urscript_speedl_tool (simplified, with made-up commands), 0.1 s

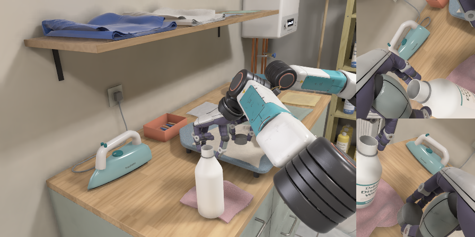R 172 411 812, -7 98 -19, -95 0 33, 30, tips 13 20 122, 26 64 123, 5 66 124, -8 28 65, -17 31 56. L 68 393 702, -12 99 -11, 69 0 -72, 46, tips 14 -17 121, 23 -77 123, 6 -78 123, -8 -29 70, -18 -31 60. Camera 1459, -2 39 92, 100 5 0

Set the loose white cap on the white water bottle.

right: speedl(in_tool([0.001, 0.002, 0.000, 0.00, 0.00, 0.00]), a=5)
right: rq_move(213)
right: set_thumb([0.000, 0.000, 0.000])
right: set_index([0.000, 0.000, 0.000])
right: set_middle([0.000, 0.000, 0.000])
right: set_ring([0.000, 0.000, 0.000])
right: set_little([0.000, 0.000, 0.000])
left: speedl(in_tool([-0.032, -0.003, -0.068, -0.02, 0.17, -0.08]), a=5)
left: rq_move(93)
left: set_thumb([0.000, 0.000, 0.000])
left: set_index([0.004, 0.012, 0.004])
left: set_middle([0.000, 0.000, 0.000])
left: set_ring([-0.005, -0.009, 0.026])
left: set_little([0.001, -0.005, 0.010])
